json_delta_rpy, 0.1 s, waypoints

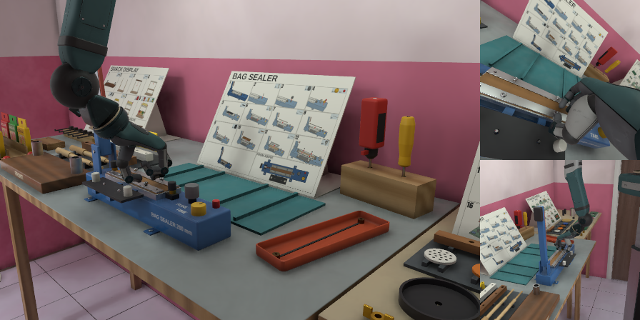R 300 -317 878, 12 3 -99, 42 -91 2, 6, tips 18 32 107, 18 62 108, 7 43 74. Base. Camera -499 -459 1138, 96 -5 -26, -6 -100 -1

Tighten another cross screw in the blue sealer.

{"arm": {"position": {"x": -0.5, "y": -0.9, "z": -9.1}, "rotation": {"roll": 0.1, "pitch": -0.2, "yaw": 0.3}, "grip": 0.07, "thumb": {"thumb_x": -0.3, "thumb_y": 0.3, "thumb_z": 0.0}, "index": {"index_x": 0.1, "index_y": -0.9, "index_z": -0.1}, "middle": {"middle_x": 0.0, "middle_y": 0.0, "middle_z": 0.1}}, "base": {"forward": 0.2, "left": 0.0, "turn_left": 0.0}}
